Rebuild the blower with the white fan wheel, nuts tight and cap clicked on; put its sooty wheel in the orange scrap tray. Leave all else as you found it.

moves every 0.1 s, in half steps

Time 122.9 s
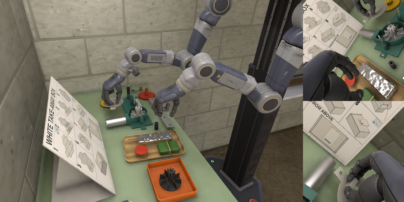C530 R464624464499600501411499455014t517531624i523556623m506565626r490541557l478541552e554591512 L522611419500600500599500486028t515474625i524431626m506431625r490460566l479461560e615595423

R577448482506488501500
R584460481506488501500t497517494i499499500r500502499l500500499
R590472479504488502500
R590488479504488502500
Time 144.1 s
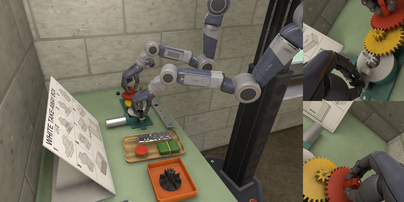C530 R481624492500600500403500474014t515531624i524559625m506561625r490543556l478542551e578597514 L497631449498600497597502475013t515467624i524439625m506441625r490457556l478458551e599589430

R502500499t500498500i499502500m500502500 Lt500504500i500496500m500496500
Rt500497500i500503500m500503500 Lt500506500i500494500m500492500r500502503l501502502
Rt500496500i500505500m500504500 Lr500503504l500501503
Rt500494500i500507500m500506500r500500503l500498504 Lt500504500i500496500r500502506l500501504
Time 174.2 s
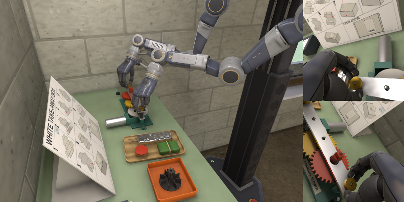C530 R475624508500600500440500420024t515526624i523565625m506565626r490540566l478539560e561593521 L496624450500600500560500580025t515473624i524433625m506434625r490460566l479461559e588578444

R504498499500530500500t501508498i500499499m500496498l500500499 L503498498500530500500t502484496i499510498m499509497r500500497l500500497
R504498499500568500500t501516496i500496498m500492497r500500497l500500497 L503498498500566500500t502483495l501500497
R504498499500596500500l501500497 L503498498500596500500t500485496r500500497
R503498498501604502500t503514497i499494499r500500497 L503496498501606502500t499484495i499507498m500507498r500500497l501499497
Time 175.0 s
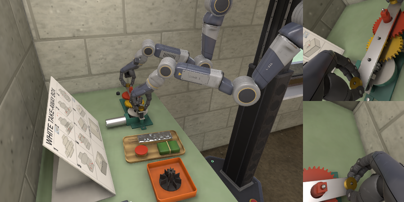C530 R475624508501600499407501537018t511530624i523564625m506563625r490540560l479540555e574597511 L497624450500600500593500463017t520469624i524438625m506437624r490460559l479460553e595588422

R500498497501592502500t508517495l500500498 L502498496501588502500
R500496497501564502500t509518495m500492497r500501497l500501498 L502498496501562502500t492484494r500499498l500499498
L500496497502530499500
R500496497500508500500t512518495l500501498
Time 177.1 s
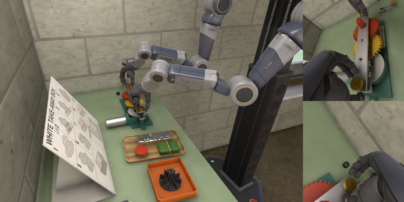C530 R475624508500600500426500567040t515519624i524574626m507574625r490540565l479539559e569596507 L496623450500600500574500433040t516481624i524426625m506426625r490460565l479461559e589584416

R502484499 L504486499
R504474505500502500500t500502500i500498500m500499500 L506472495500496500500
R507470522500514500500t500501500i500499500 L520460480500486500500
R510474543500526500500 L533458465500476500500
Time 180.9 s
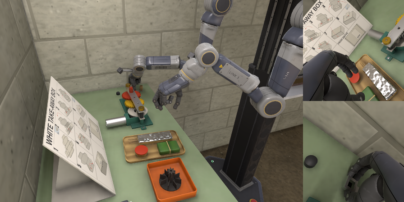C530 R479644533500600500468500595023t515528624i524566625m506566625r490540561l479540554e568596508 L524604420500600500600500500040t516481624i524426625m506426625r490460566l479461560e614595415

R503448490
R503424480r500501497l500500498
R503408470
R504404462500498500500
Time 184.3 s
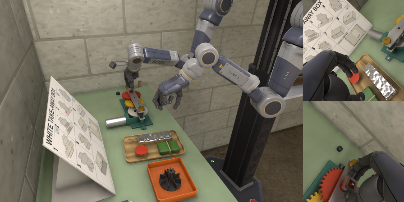C530 R481620493508600503463500593026t515526624i524567625m506567625r490543555l478542551e556591497 L524604419500600500600500500040t516481624i524426625m506426625r490460566l479461560e614595415

Rt500497500i500504500m500503500
Rt500496500i500504500m500504500
Rt500495500i500505500m500505500r500498504l500498504
Rl500499503
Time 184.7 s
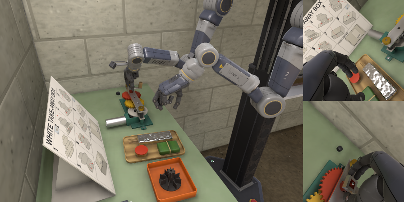C530 R481620493508600503463500593033t515523624i524571625m506571625r490543556l478542551e556591497 L524604419500600500600500500040t516481624i524426625m506426625r490460566l479461560e614595415

R502496499r500498507l501498506
R502478499
R500460503500498500500t500503500i500497500m500497500r500499506l501499505
R491460517498488501500t501504500i500499500m500498500
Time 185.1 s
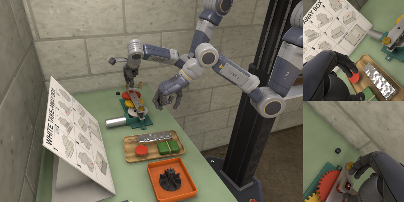C530 R480614493508600503461500592035t515522624i524572625m506572625r490540564l479539558e555590496 L524604419500600500600500500040t516481624i524426625m506426625r490460566l479461560e614595415

R481470532498478501500t500503500i500498500m500497500
R475484539497470502500t500503500i500499500
R470496543497466502500t501508499i500496499m500496499r500500498l500500498
R470504546497464502500t500501500i500499500m500499500r500500501l500500501
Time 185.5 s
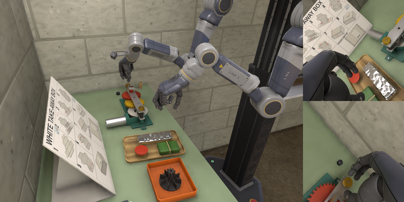C530 R474612502506600503441502581026t515528624i524569625m506568625r490540565l479539558e555591500 L524603420500600500600500500040t516481624i524426625m506426625r490460566l479461560e614595415

R470510546497464502500t500498500m500501500r500500501
R470512546496466505500
R470516546496466505500
R471518545498464504500
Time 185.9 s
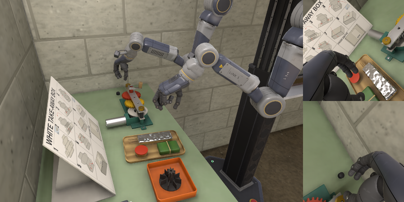C530 R466615512503600501422502562031t515524624i524570625m506570625r490540566l478539560e558593505 L524604420500600500600500500040t516481624i524426625m506426625r490460566l479461560e614595415

R470522543498464504500
R472540542498468504500
R475560539498470504500
R480576530500474503500
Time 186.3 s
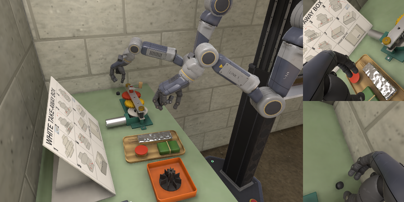C530 R460626521501600500409501542031t515524624i524570625m506570625r490540566l478539560e559593508 L524604420500600500600500500040t516481624i524426625m506426625r490460566l479461560e614595415

R485584524500480503500
R491570517500486503500
R494548512498490501500
R499524506
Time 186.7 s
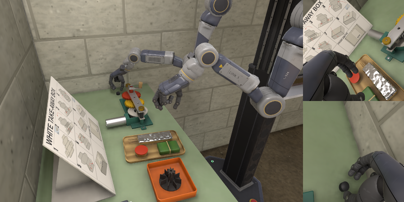C530 R457639524501600500405501532031t515524624i524570625m506570625r490540566l478539560e560594510 L524604420500600500600500500040t516481624i524426625m506426625r490460566l479461560e614595415

hold
R503500498
hold
R502500499
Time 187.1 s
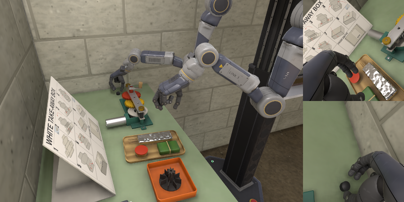C530 R457640524500600500405500532031t515524624i524570625m506570625r490540566l478539560e560594510 L524604420500600500600500500040t516481624i524426625m506426625r490460566l479461560e614595415

R502514499
R502528499t500503500i500497500m500497500
R503526498t500511500i500489500m500489500
R503516498i500489500m500489500
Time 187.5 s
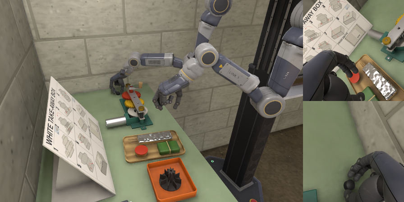C530 R457645524500600500405500533019t515529624i524564625m506564625r490540566l478539560e560594510 L524604420500600500600500500040t516481624i524426625m506426625r490460566l479461560e614595415

R503508500t500501500i500499500m500499500
R503502500t501505499i499499499m500499499r500500498l501500498
Rt501511496i499497498m500497497r500500497
Rt501513496i499494498m500494498l501500497
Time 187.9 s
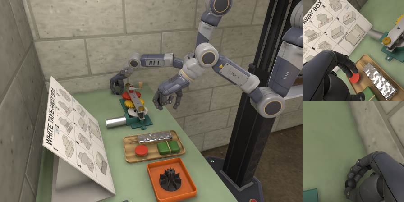C530 R457645524500600500405500533015t515532624i523562625m506563624r490540564l479539558e560594510 L524604420500600500600500500040t516481624i524426625m506426625r490460566l479461560e614595415

Ri499493499m500493498r500500497l501500497
Rt500506499i500496499m500496499r500500497
Rr500500497l500500498
R502496499r500500497l500500498
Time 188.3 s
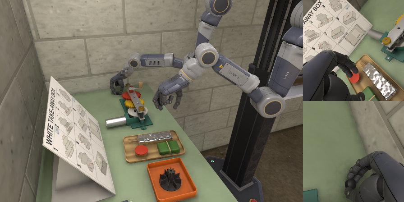C530 R457645524500600500405500533015t515532624i524562625m506563625r490540561l479539555e560594510 L524604420500600500600500500040t516481624i524426625m506426625r490460566l479461560e614595415

R502490499t500509498i499496499m500495499l500500498
R503468498r500501497l500501498
R508446494
R512426486m500495498r500501498l500501498
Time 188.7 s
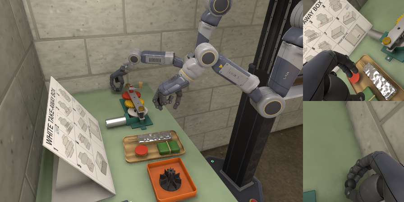C530 R458637523500600500405500533015t515532624i524562625m506563625r490541558l479540553e561594510 L524604420500600500600500500040t516481624i524426625m506426625r490460566l479461560e614595415

R517412479
R521406474i499495499r500501498l500501498
R527412467t501511497m500494498
R538430451t501513496i499494498m500494497r499501499
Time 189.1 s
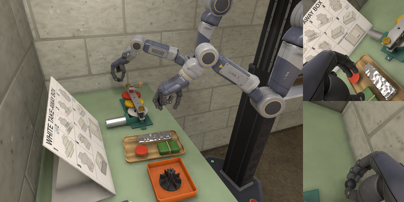C530 R463618517500600500405500533015t515532624i523561625m506562625r490542556l478541551e561594509 L524604420500600500600500500040t516481624i524426625m506426625r490460566l479461560e614595415

R548448438m500493497r499502499
R555456430
R555462428
R555478428
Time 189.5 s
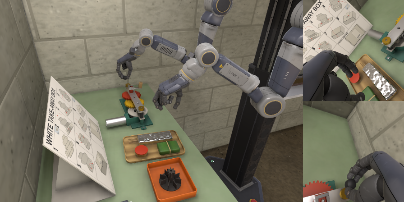C530 R474610502500600500405500533014t515532624i524561625m506562625r490543556l478542551e566595507 L524604419500600500600500500040t516481624i524426625m506426625r490460566l479461560e614595415

R553494432
R541512451
R522522473
R509516488t501511497i499495499m499495498
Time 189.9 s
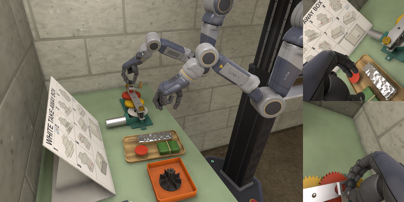C530 R481612492500600500405500533014t515532624i524561625m506562625r490543556l478542551e572596508 L524603419500600500600500500040t516481624i524426625m506426625r490460566l479461560e614595415

Rt501509497i500496499
Rm500496498
hold
R503500500499500498500t500509498i499496499
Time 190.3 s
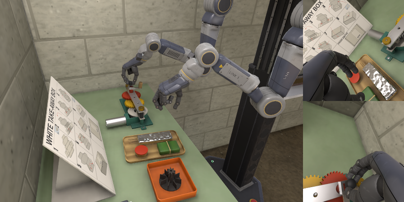C530 R481613492500600500405500532015t516532624i524561625m506563625r490543556l478542551e572596508 L524604419500600500600500500040t516481624i524426625m506426625r490460566l479461560e614595415

R501502502498500497500
R501504502495500496500
R501510502
R503514500t500507498i499497499m500496499
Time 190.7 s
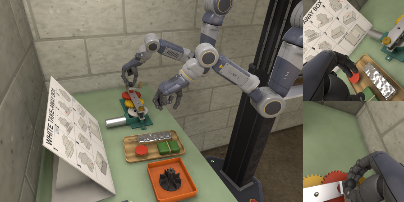C530 R481615493503600497405503532015t515532624i524561625m506563625r490543556l478542551e572596508 L524604419500600500600500500040t516481624i524426625m506426625r490460566l479461560e614595415

R503510500t500502500i500499500m500499500
R502504499500500500500t500499500i500501500m500501500
Rt500498500i500502500m500502500
Rt500497500i500504500m500503500
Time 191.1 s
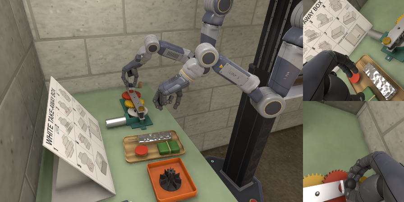C530 R481616492503600497405504532019t515530625i524563625m506564625r490543556l478542551e572596508 L524604419500600500600500500040t516481624i524426625m506426625r490460566l479461560e614595415

Rt500496500i500505500m500505500
Rt500494500i500506500m500507500r500498504l500499504
Rm500507500l500499503
Rm500506500r500498507l501498506
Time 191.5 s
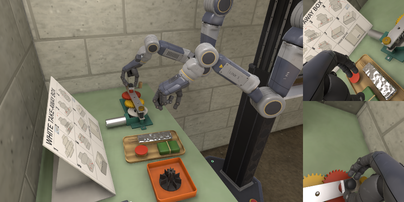C530 R481616492503600497405504532031t515524625i524569625m507571625r490541559l478541554e572596508 L524604419500600500600500500040t516481624i524426625m506426625r490460566l479461560e614595415

Rr500500504l500500503
R503496500m500498500r500500502l500500503
R503484500502500503500r500500502l500500502
R498470501506500505500r500500502
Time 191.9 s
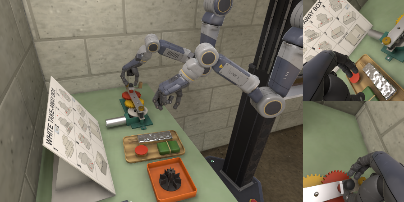C530 R481614493501600499405502533032t515524625i524570625m506571625r490541563l478540558e572596508 L524604419500600500600500500040t516481624i524426625m506426625r490460566l479461560e614595415

R480474507
R465488514501500502500r500500502l501500501
R471502512
R491510504
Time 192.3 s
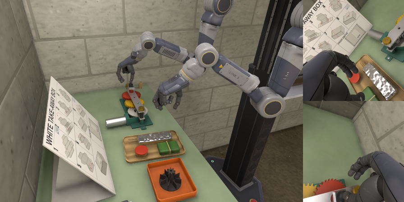C530 R475612494500600500405500532031t515523625i524570625m506570625r490541565l479540559e567596507 L524604419500600500600500500040t516481624i524426625m506426625r490460566l479461560e614595415

R501514502r500499501l500499501
R506518501
R506528501
R504534502t499500500
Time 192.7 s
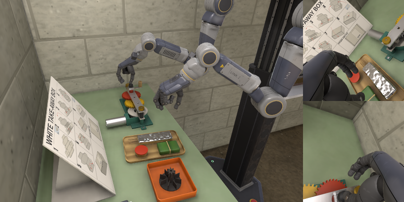C530 R475613494499600499405499532031t515524624i524570625m506570625r490540566l478539560e568596507 L524603419500600500600500500040t516481624i524426625m506426625r490460566l479461560e614595415

R502534503
R502530503
R504512505
R505492504
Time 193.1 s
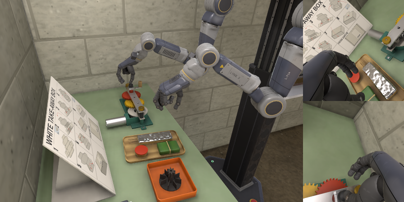C530 R475613494501600499405501532030t515525624i524570625m506570625r490540566l478539560e567596506 L524604419500600500600500500040t516481624i524426625m506426625r490460566l479461560e614595415

R517480499t500499501
R530474493
R534478492
R524484492
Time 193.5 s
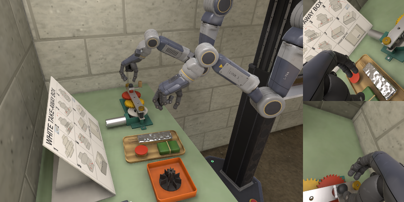C530 R480608493500600500405500532031t515524625i524570625m506570625r490540566l478539560e569596507 L524603420500600500600500500040t516481624i524426625m506426625r490460566l479461560e614595415

R512492496
hold
hold
hold
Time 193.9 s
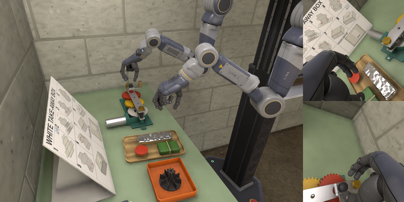C530 R481608493500600500405500532031t515524625i524570625m506570625r490540566l478539560e570596507 L524604419500600500600500500040t516481624i524426625m506426625r490460566l479461560e614595415

R516486508t500496500i500504500m500504500
R531470517t500493500i500507500m500507500
R547454525
R557444532
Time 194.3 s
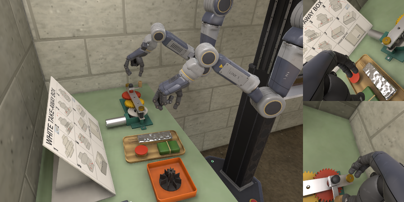C530 R488601497500600500405500533043t515518625i524576626m507577625r490540566l478539560e572596508 L524603419500600500600500500040t516481624i524426625m506426625r490460566l479461560e614595415

R562440535
R561442534
R551454527
R535468519
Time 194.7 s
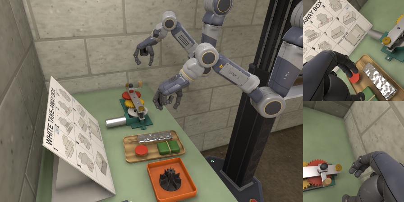C530 R499590503500600500405500533045t515517625i524577625m507577625r490540566l478539560e574597508 L524603420500600500600500500040t516481624i524426625m506426625r490460566l479461560e614595415

R518484511
R508494504
R503498500
hold
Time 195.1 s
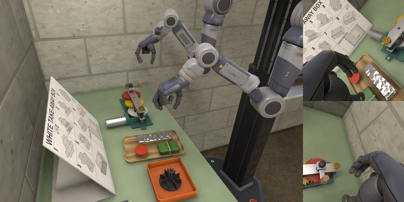C530 R500589504500600500405500532045t515517625i524577625m507577625r490540566l478539560e574597508 L524604419500600500600500500040t516481624i524426625m506426625r490460566l479461560e614595415

hold
hold
hold
hold
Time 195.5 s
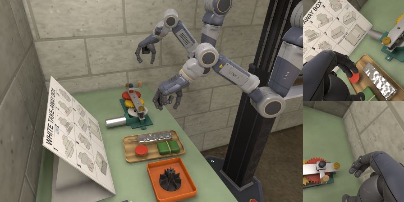C530 R500589504500600500405500532045t515517625i524577625m507577625r490540566l478539560e573597508 L524603419500600500600500500040t516481624i524426625m506426625r490460566l479461560e614595415

hold
hold
hold
hold
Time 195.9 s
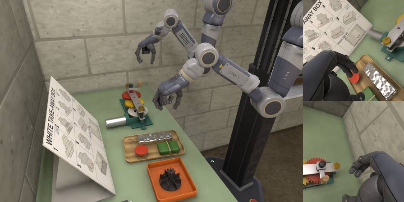C530 R500589504500600500405500532045t515517625i524577625m507577625r490540566l478539560e573597508 L524603419500600500600500500040t516481624i524426625m506426625r490460566l479461560e614595415

done
